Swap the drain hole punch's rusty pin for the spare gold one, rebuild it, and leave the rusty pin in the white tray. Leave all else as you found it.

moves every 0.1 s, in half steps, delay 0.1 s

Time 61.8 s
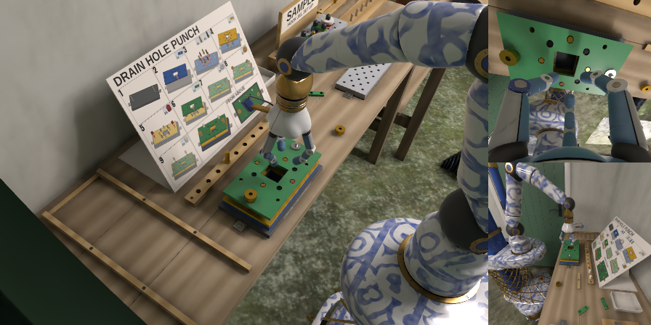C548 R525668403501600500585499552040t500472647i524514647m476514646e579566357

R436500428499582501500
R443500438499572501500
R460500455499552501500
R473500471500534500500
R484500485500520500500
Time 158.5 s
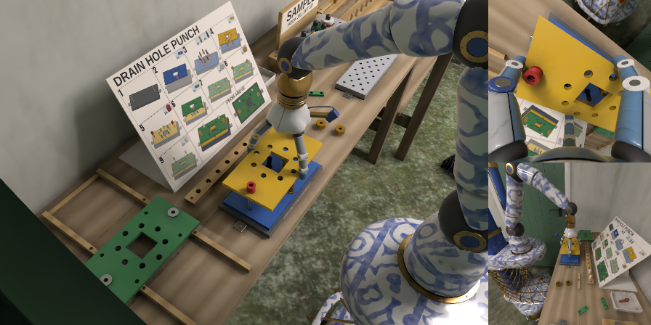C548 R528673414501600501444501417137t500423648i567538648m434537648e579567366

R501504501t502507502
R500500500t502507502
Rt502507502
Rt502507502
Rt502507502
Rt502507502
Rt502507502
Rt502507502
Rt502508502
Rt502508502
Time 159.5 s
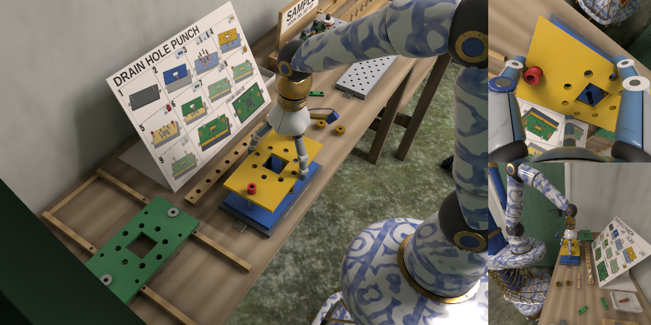C548 R528675414501600502444502417137t500423648i567538648m434537648e578567366

Rt502507502
Rt502507502
R501500499499504501500t502507502
R503506500t502508502
R503512500t502508502
R501516499t502508502
R500514500t502507502
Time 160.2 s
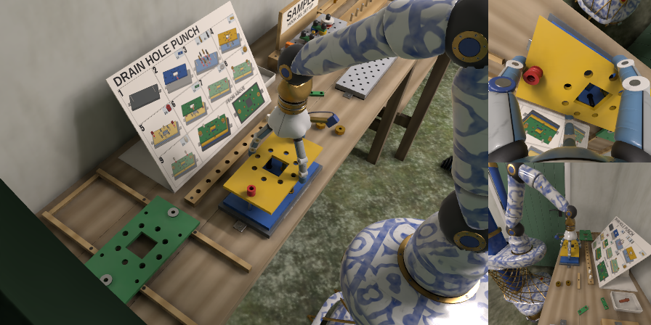C548 R529677414501600501442502418137t500423648i567538648m434537648e577568367

R500510500t502507502
R500506500t502507502
R500504500t502508502
Rt502508502
Rt502508502
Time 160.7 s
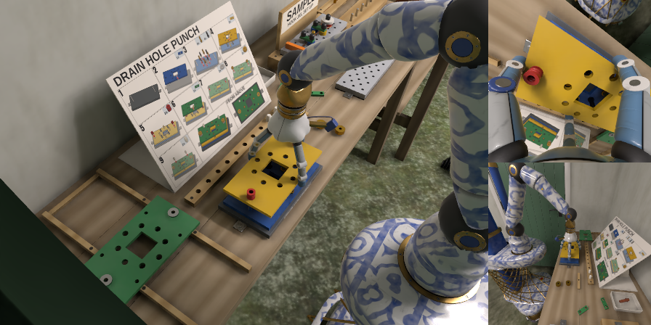C548 R529680414500600501442501418137t500423648i567538648m434537648e575568368

Rt502507502
Rt502507502
R500500497t502507502
R499500496t502508502
Rt502508502
R501496499t502508502
R503496500t502508502
R503496503t502508502
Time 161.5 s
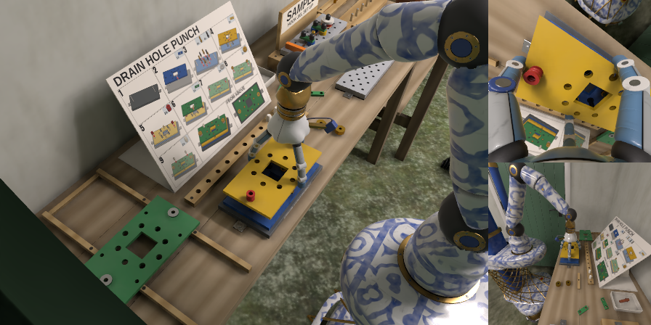C548 R529680414501600501442502418137t500423648i567538648m434537648e575569368

R503496503t502507502
R500496503t502507502
Rt502507502
R499496501t502507502
R497496500t502507502
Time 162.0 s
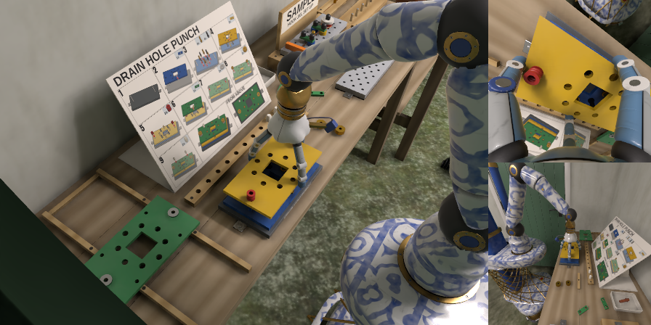C548 R529680414501600501442502418137t500424648i567538648m434538648e575569368

Rt502507502
R497496497t502508502m545489502
R499496496t502508502
R500496497t502508502
R503496500t502508502
Rt502508502
R501496501t502507502
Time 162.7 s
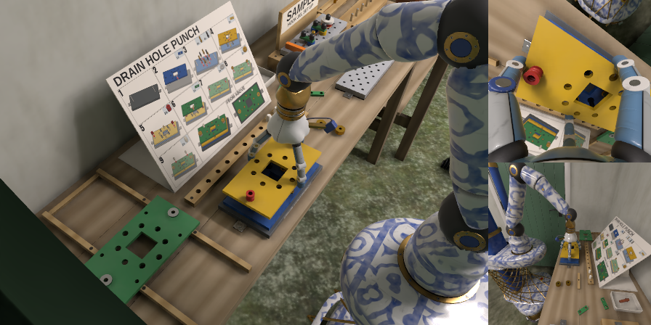C548 R529680414501600502442502418137t500423648i567538648m434537648e575569368

Rt502507502
Rt502508502
Rt502508502
R500498500t502508502
R500502500t502508502
R501502499t502508502
Rt502508502
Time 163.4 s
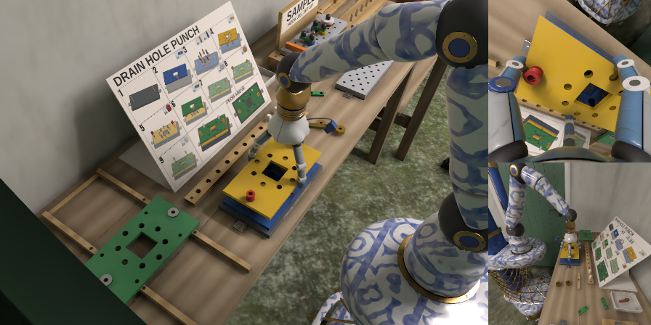C548 R529681414501600501442502418137t500423648i567538648m434537648e575569368

Rt502507502
R500496500t502507502
Rt502508502
R500502500t502508502
R500512500t502508502
R500518500t502508502
R500518500t502508502
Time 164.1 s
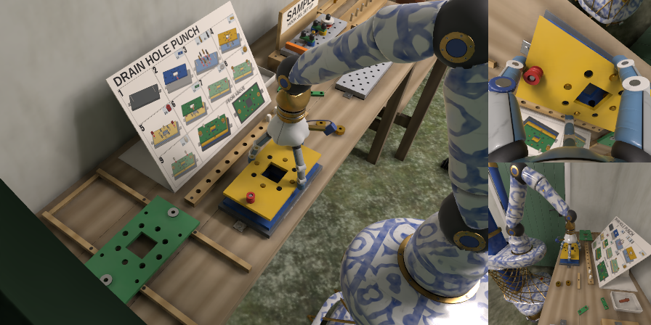C548 R529683414501600501442502418137t500423648i567538648m434537648e574569369

R500518500t502508502
R501516499t502508502
R501510499t502508502
Rt502508502
R500498500t502507502
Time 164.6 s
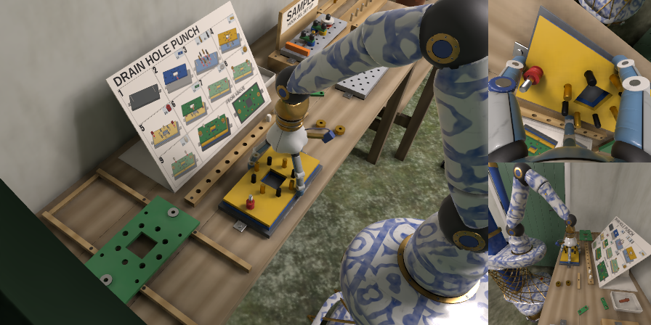C548 R529688414501600501442502418137t500424648i567538648m434537648e571571371

R500498500499500501500t502507502
Rt502507502
Rt502508502
R500502500500500500500t501504501i479492504m521492504
Rt500501500i500500501m500500501
R500500500t500499500i501501500m499501500
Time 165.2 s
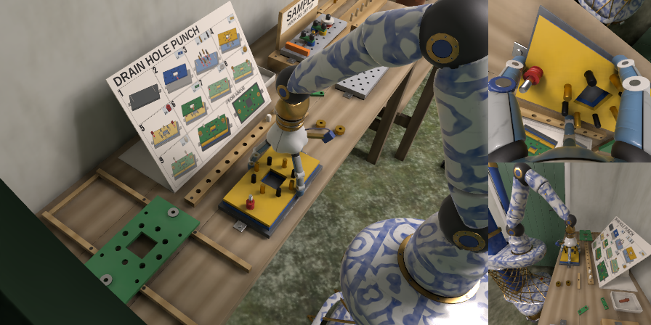C548 R529688414501600501442501418138t500423648i567538648m433537648e571571371

Rt500499500i501501500m499501500
Rt500498500i500501500m500501500
Rt500497500i501501499m499501500
R500490500t500491496i507506495m493505496
R500474500t500490495i510508493m490507494
R500454497i508506495m492506495
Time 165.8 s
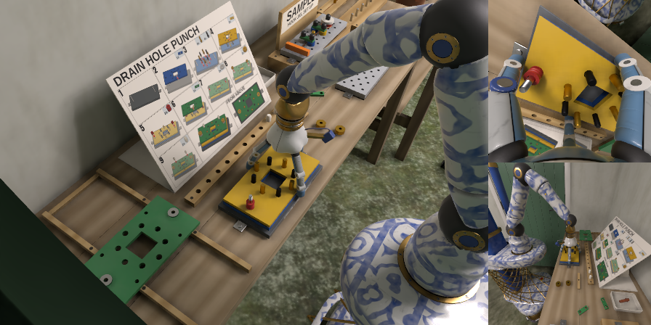C548 R529688414500600501442501418142t500418647i572540646m429540647e572571371

R496434493t500496497i503502498m496503497
R483424480
R467424465t500499499
R450442451
R433470440
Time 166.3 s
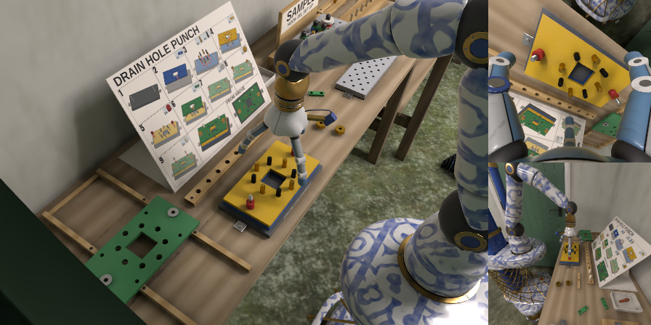C548 R525670410500600501442501418142t500410642i578545642m422545642e579567364

R423488433
R422496431
R422498431
R422500434499500501500
R419504440
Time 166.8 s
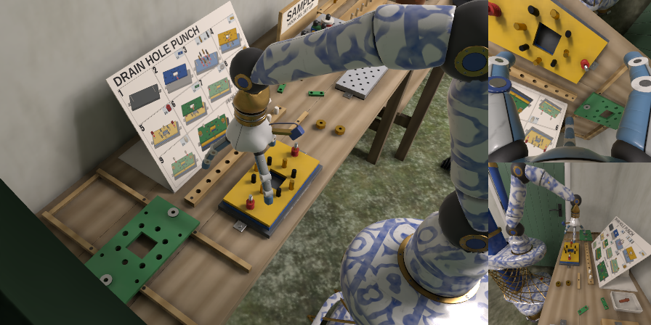C548 R505666392501600501442502418142t500410641i578545642m422545642e571569361

R413510446
R410516454e432536489
R408520460
R405522466
R405524468
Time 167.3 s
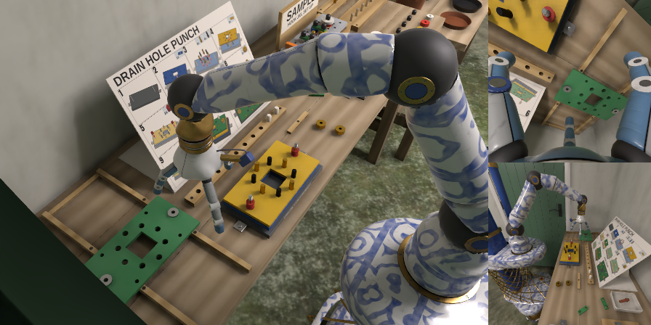C548 R480669378501600501442501418142t500410641i578545642m422545642e554578359

R413526471
R425530477499500504500
R446530484
R470526490
R487520496
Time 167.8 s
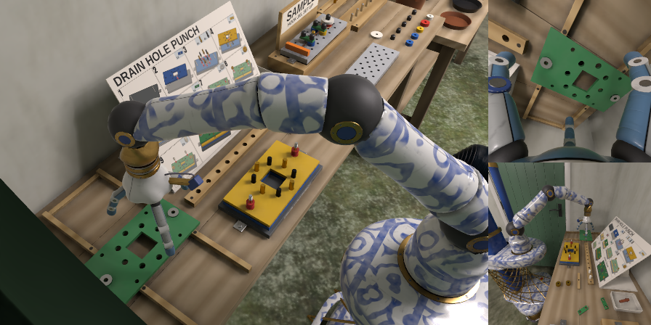C548 R459676370501600500442501418142t500410641i578545642m422545642e536594358

R496514501
R499508501
hold
hold
hold
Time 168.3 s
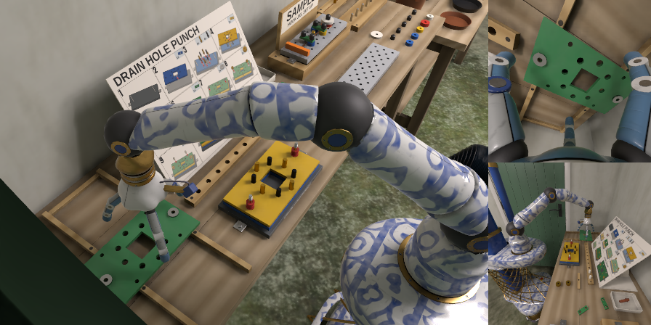C548 R457680370500600500442500418142t500410641i578545642m422545642e535596358

hold
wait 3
R500514500
R500530500
R500542500
R500546500
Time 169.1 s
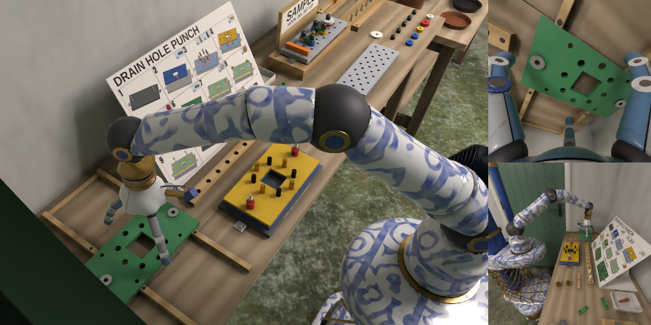C548 R457684370500600500442500418142t500410641i578545642m422545642e534597358

R501536501
R501522501
R500510500
hold
hold
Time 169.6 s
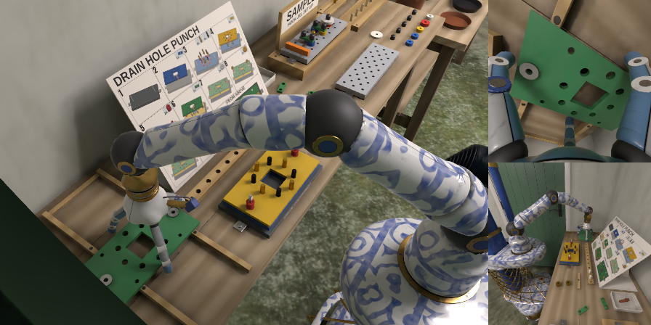C548 R457692370500600500442500418142t500410641i578545642m422545642e532600359

hold
Rt500505503i496498503m504498503
hold
Ri496498503m504498503
Rt500503502i495497503m505497503
Ri495497502m505497502
Rt500498499i495497502m505497502
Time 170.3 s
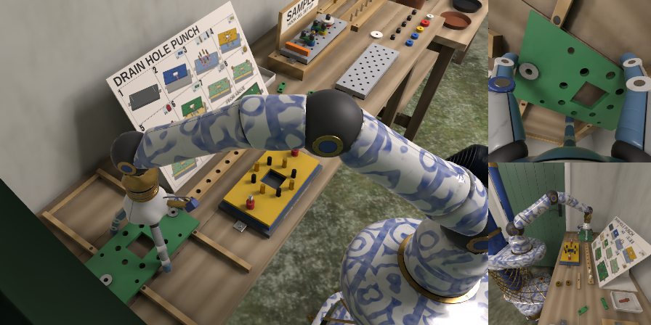C548 R457692370500600500442500418142t500414644i574543645m426543645e532600359

Ri496498501m504498501
Ri499499501m505497501
Rm505497500
Rt500508504i492496503m507496503
Rt500518506i478488505m519489505
Rt500528507i465481505m532482505
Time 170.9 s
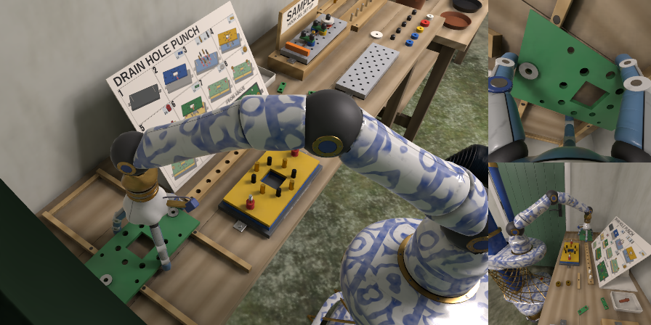C548 R457692370500600500442500418142t500414645i570540647m432539647e532600359

Rt500528506i463480504m536480504
Rm537482504
Rt500521505i463485504m538485504
Ri462486503m539486503
Rt500519504
Ri461487503m539488503
hold
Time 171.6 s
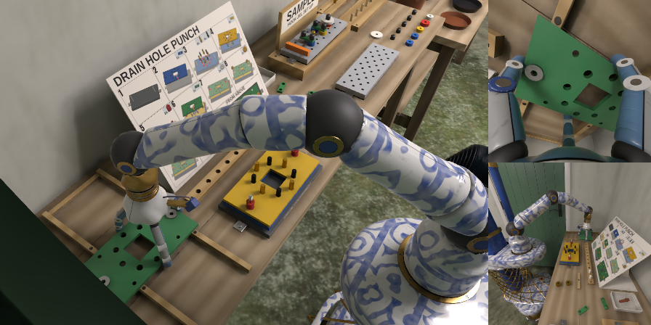C548 R457691370500600501442501419136t500423648i567535648m433534648e532600359

Ri461488504m538489504
hold
hold
Rt499517503i460487503m540488503
hold
Rt499516503i460488503m540489503
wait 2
Rt499514503i459489503m540490503
R500498497
R500492497
R499482499t499513503m541491503
R500472500
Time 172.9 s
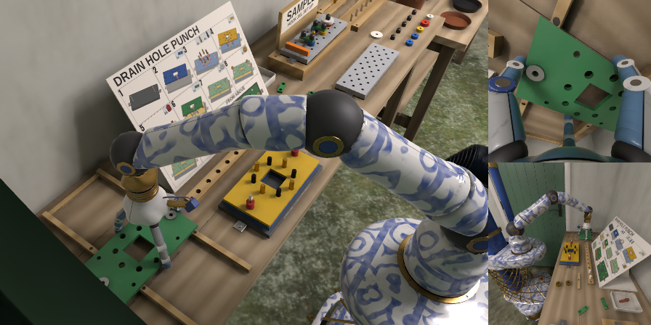C548 R457691370500600500442501418136t500424648i567537648m433536648e532600358

R500468500t499512503i458489503
R500466500t499511503m542491503
R501472501
R501486501t499510503i457490503
Rt499510502m542491503
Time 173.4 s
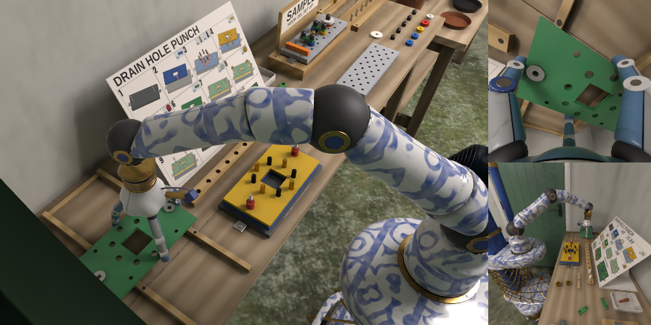C548 R457684370500600500442500418136t500424648i567537647m433537648e534597358

Rt499509502i456490503m542492503
Rt499509502m543492503
R503486503t499508502
R510474507t499508502i455490503
R530462510t499507502
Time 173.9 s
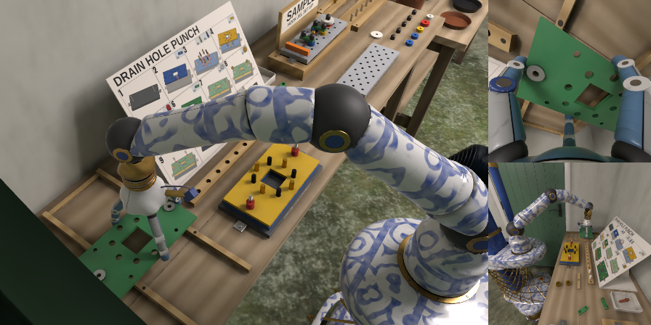C548 R457683370500600501442501418136t500425648i567538647m433537648e534597358

R557454508501498501500t498507502m544492503
R579454502t498507502
R593464499499496501500t498507502m544493503
R596476510t498507502
R596482527499498499500t498507501m544493502e569452498
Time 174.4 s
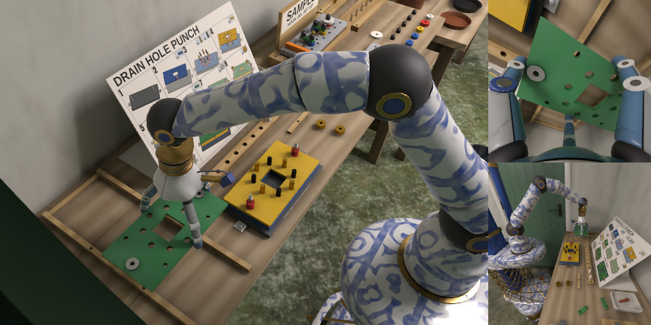C548 R476673372499600502444501417137t500425648i567538647m433538648e549581358

R591486544t498506501m544492502
R583490559t498506501
R578494569t498506502i455489503
R574496570t498506502
R573496571t498506502
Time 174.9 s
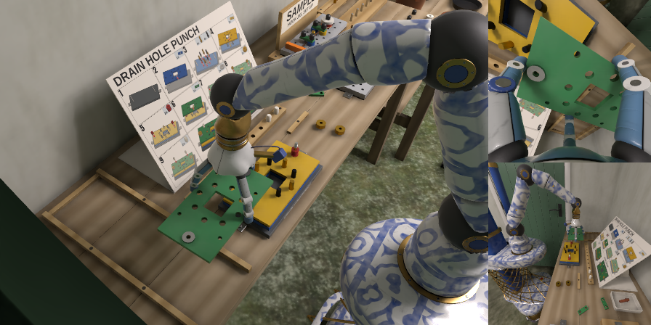C548 R500672386499600502445501417137t500425648i567538647m434538648e567571360

R573496571t498506501
R574496573t498506501
R573496571t498506501
R567498566t498506502
R560498559t498506502m545492502
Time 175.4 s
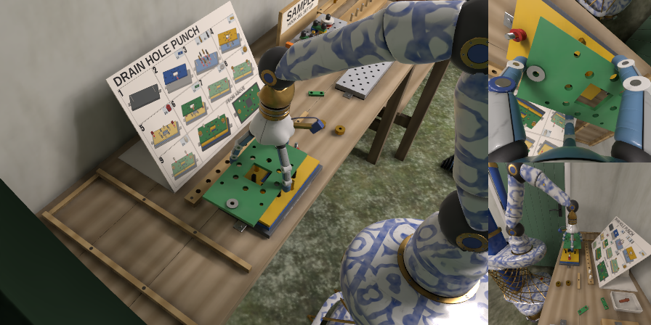C548 R520672406499600501445501417137t500425648i567538647m434538648e577567364

R546502542t498506502
R526508525t498506502
R513512513t498506501
R504510504t498506501
Rt498506501
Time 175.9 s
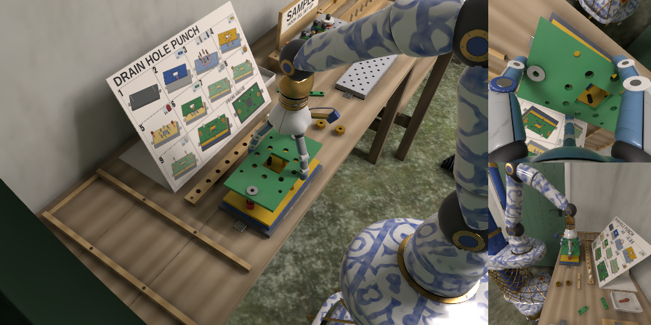C548 R529674414500600502445501417137t500425648i567538647m434538648e579567366

R500498500t498506502
Rt498506502
Rt498506502
Rt498506501m545491502
Rt498506501
Rt498506501
Rt498506502
Rt498506502
Rt498506502
Rt498507502
R501498499497502500500t498507501
R501500499497506500500t498506501
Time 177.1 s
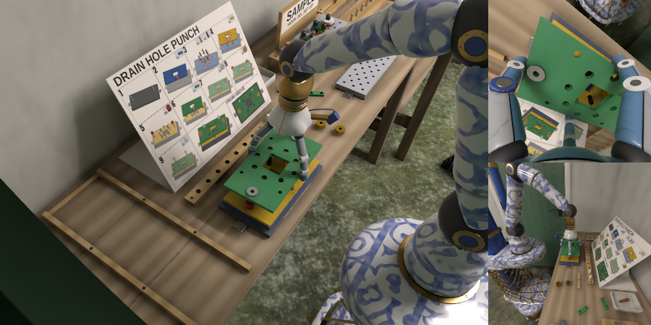C548 R529675414500600502445501417137t500425648i567538647m434538648e578567367

R501506499t498506501
R501512499499502501500t498506502
R501514499t498506502
R501512501t498506502
R501510501t498506502
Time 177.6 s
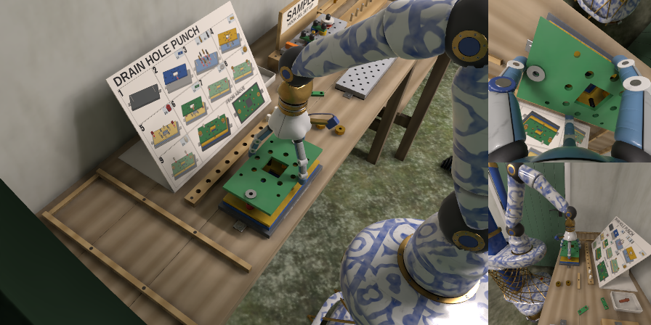C548 R529678414500600501442501419137t500425648i567538647m434538648e577568368

R500508500t498507502
R501504499t498507501
Rt498507501
R500496500t498506501
Rt498506502
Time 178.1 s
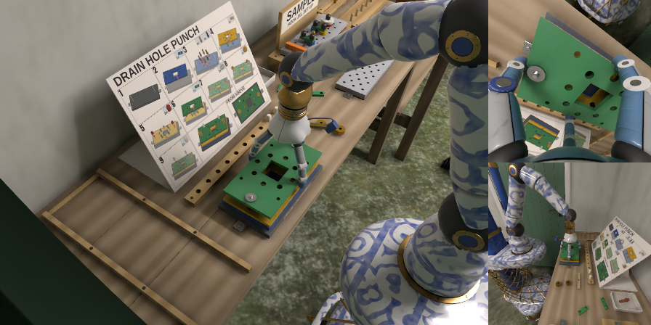C548 R529681414500600501442501419136t500425648i567538647m434538648e576569368

Rt498506502
R501500499t498506502
R500506500t498506502
R500506500t498507502
Rt498507501
Rt498507501
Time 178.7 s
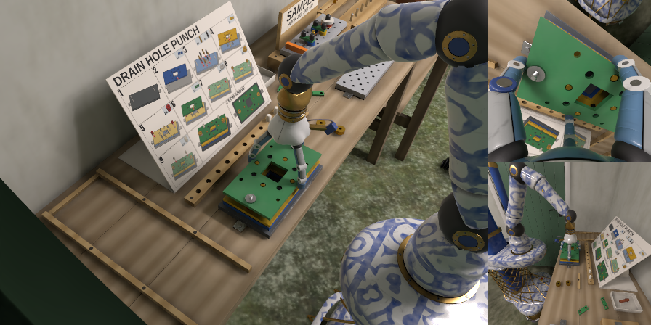C548 R529682414500600501442501419137t500425648i567538647m434538648e575569369

Rt498506501
R500500500499500501500t498506502
Rt498506502
Rt498506502
R500502500500500500500t499503501i479492505m521492505
Rt500500499i500500501m500500501
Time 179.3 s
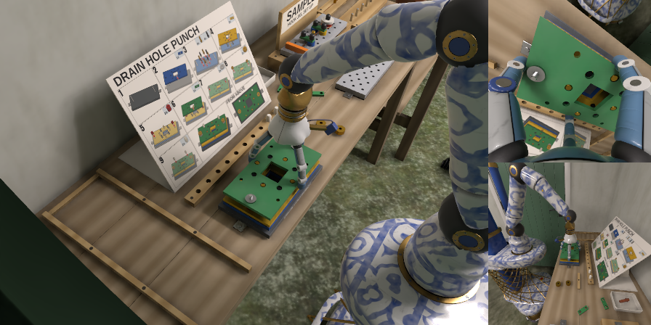C548 R529682414500600501442501419137t500425648i567538647m434538648e575569369

Rt500499500i501501500m499501500
Rt500499500i501501500m499501500
Rt500498500i500501500m500501500
Rt500497500i501501500m499501500
R500494500t500493497i504504497m495504497
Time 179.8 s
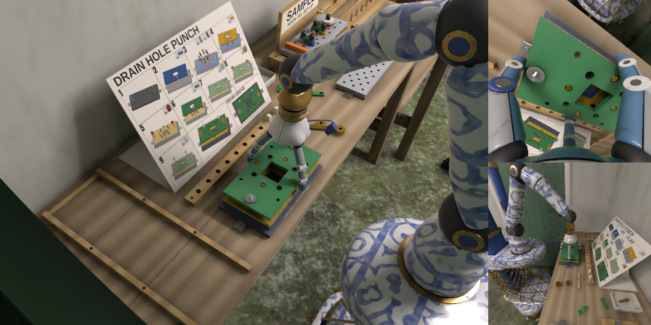C548 R529682414500600501442500419142t500422648i571539647m430539647e575569369

R501484499t500493497i505505496m494505496
R501472499i504503497m496504497
R500460500i501501499m499501499
R500460500
R500470500i499500501
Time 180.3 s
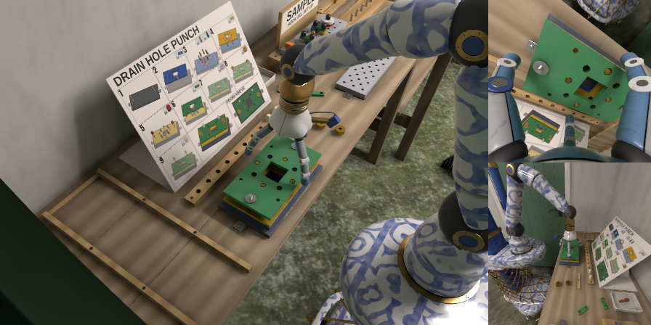C548 R529675414499600501442500419142t500415645i575543644m425543644e578568367

R500482500
hold
R500498500
hold
hold
R507498507t500506502i495497502m504498502
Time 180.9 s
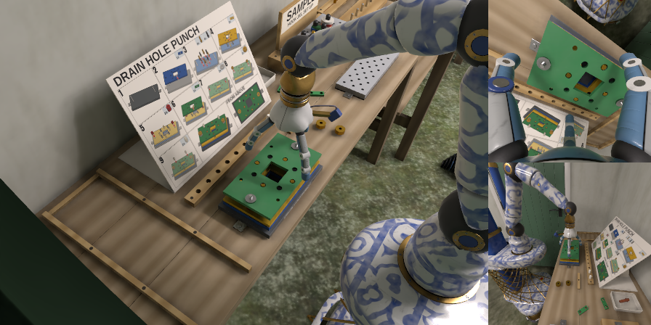C548 R529672414500600501442500419142t500414644i574543645m426543644e580567366

R514496517500498500500t500512502i490494502m508495502
R524494527500496500500t500512502i490494502m509495502
R533492535500496500500i491495501m509495501
R540492545500494500500t500506500i491494500m510494500
R546490553500494500500t500507500i490494500m511494500
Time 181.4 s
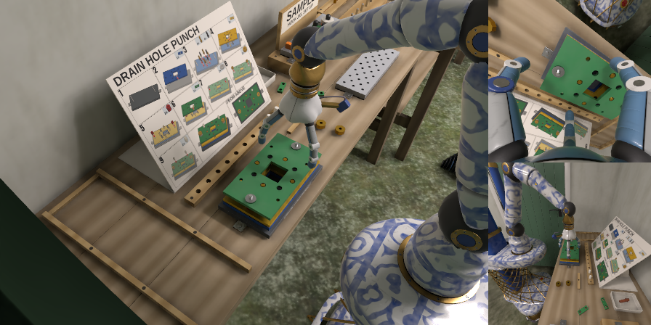C548 R535671421499600501444500417130t500427647i563536647m436537647e581567367

R547492555500494500500t500506500i490494500m510494500
R547494555501494499500t500506500i490494500m511494500
R543498559501492499500t500506500i490494500m511494500
R540504562499492499500t500507500i490494500m511494500
R537510565500494500500t500508500i490494500m511494500
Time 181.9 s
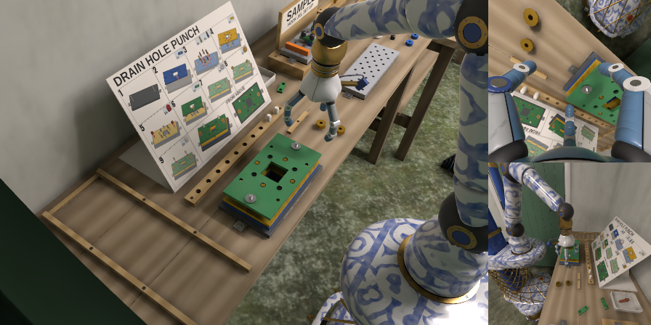C548 R548669437500600500450500413099t500437647i548527647m452528646e583568373

R532516565501494499500t500509500i490494500m510494500e482518538
R527520563501494499500t500509500i490494500m510494500e479520541
R526524562500494500500t500509500i490494500m510494500
R522528552501494501500t500509500i495498500m504497500
R516532538503496500500t500511500i495498500m504497500
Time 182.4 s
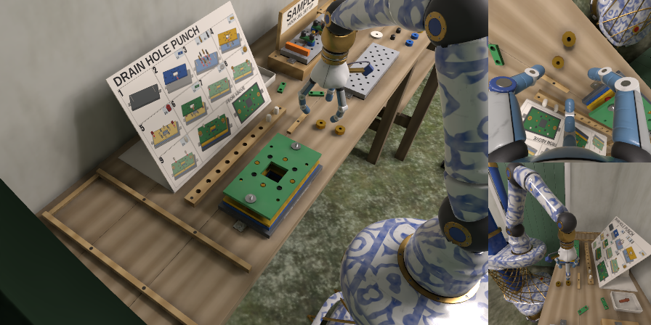C548 R556675454500600499456499410069t500450647i534519647m467519647e579573385

R509530523t500512500m502499500
R506526511t500502499i495497499m505498499
R503518506t500509498i486492496m514492496
R501512501t500504500i501500500m501500500
R500508500500498500500t500510499i492495498m507495498
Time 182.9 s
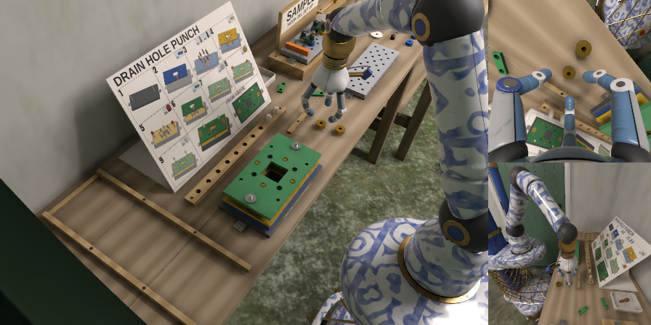C548 R558682459500600500457500410047t500462646i525514645m475515645e577577391

R500506500t500500501i507504502m493504502
hold
hold
hold
hold
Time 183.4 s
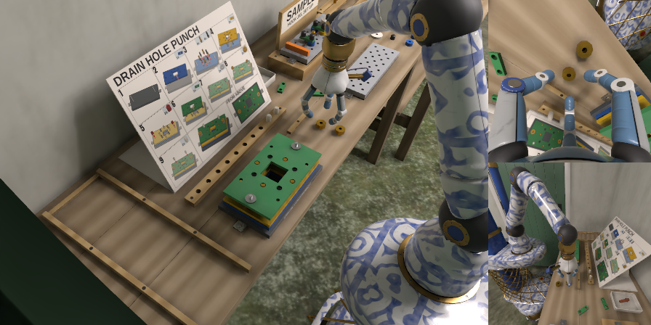C548 R558683459500600500458500409054t500465647i530517647m470517646e577578392

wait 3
R500512500t500505500i495497500m504498500
R500526500
R499536501t500505500m504498500
R500538503t500505500i495497500m504497500
R501530501t500505500m504497500
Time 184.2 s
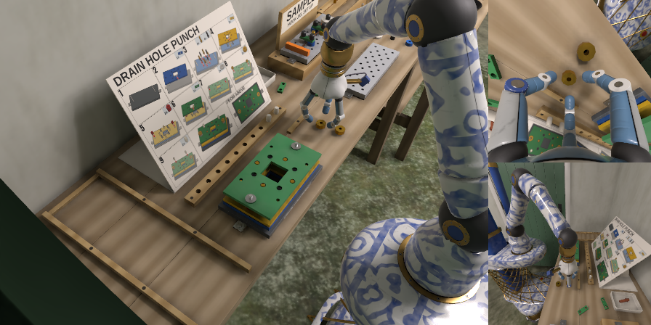C548 R558688459500600500458500409046t500469647i526515647m473516646e576579394

R500520500t500501500i498499500m501499500
Rt500507498i491495497m509495497
R500502500t500501500i499500500m502499500
hold
hold
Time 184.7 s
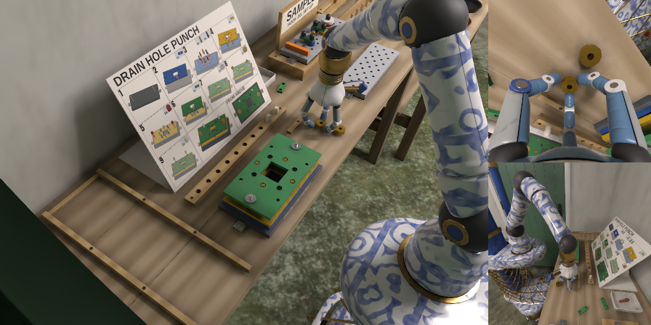C548 R558693459500600500458500409030t500476646i519511646m480512645e575581396

Rt500502501i498499501m501500501
Rt500505500i496497500m504498500
hold
Rt500506500i495497500m504497500
Rt500505500i495497500m504498500
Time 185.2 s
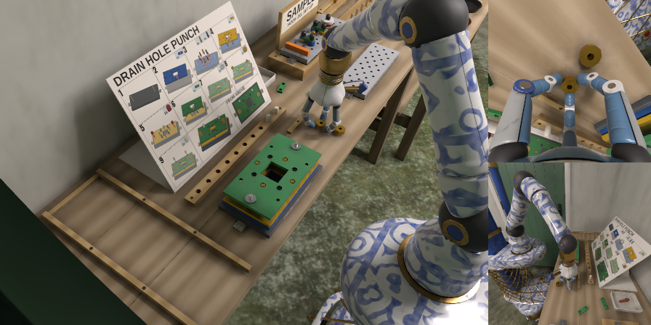C548 R558693459500600500458500409027t500479647i519511647m481511646e575581396

Rt500500499i499500500m504498500
Rt500502499i497498499m501499500
Rt500509496i490494494m508495495
Rt500515494i483489490m515491491
Rt500513494i484490491m514492492
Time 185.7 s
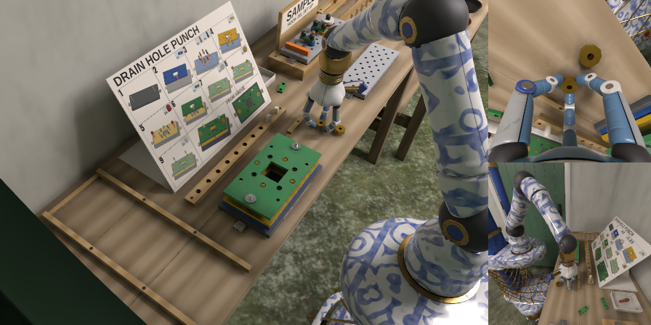C548 R558693459500600500458500409022t500481647i516510647m484509646e575581396

R500498500
R500486500
R500472500t500512495i486490492
R501466499
R501466499
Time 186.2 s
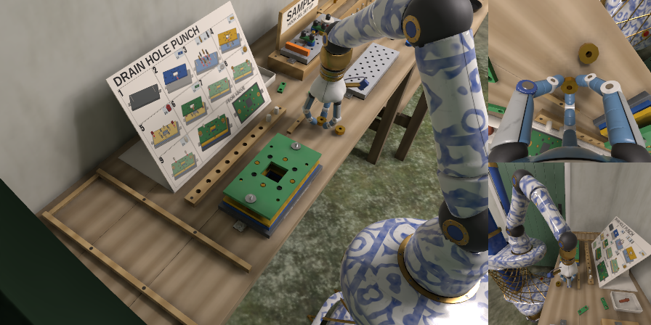C548 R558689459500600500458500409021t500481646i516510646m484510646e576580395

R500478500
hold
hold
hold
R499482499500496500500
R496462496500492500500
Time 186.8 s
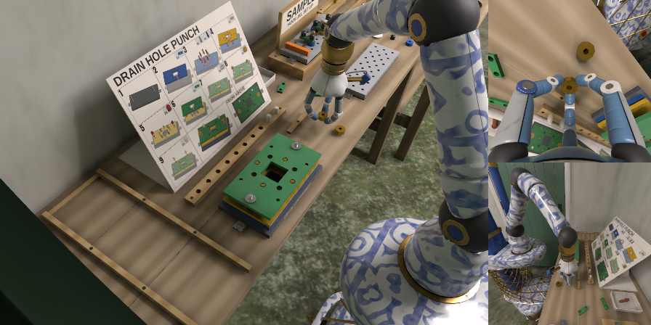C548 R558685459500600500458500409021t500481646i516510646m484510646e577578393

R490440485500486500500
R480426475500478500500
R461434457500474500500t500513494i485489492m513490493
R444454440499474499500t500515493i483488490m515489491
R434478430499474499500t500516492i481487489m517488490
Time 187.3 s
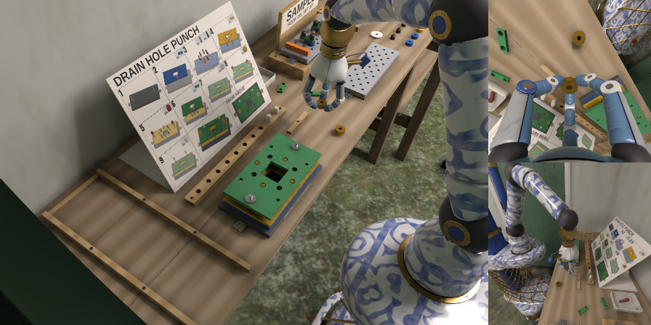C548 R553670453500600501473500404021t500481646i516510646m484509646e580572384

R430494429499476501500t500517492i481487488m518488489
R430500426499476501500t500512495i487490493m512492494e487492468
R430500426499476499500t500514493i485489491m514491492
R429498427500476500500t500513495i487490493m512492494
R431498427499478501500m512492493
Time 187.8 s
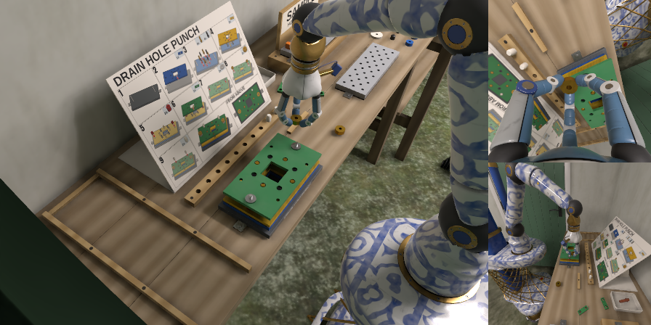C548 R534667433501600500497500400021t500481647i516509646m484509646e578569374

R433500426499478501500
R433500423499478501500t500513494
R437500419499476501500
R447500414500476500500
R462500410500476500500
